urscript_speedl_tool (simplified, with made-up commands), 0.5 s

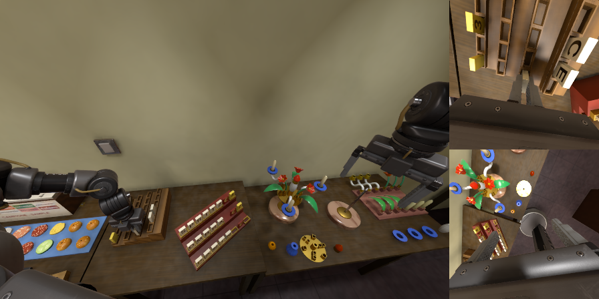R 372 308 239, 0 100 0, 65 0 -76, 110. L -383 676 295, 0 100 0, 99 1 14, 10. Camera 775, 0 62 78, 100 0 0

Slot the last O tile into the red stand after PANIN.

right: speedl(in_tool([0.000, 0.000, 0.000, 0.00, 0.00, 0.00]), a=5)
right: rq_move(0)
left: speedl(in_tool([-0.002, 0.021, -0.158, 0.00, 0.00, 0.00]), a=5)
left: rq_move(254)
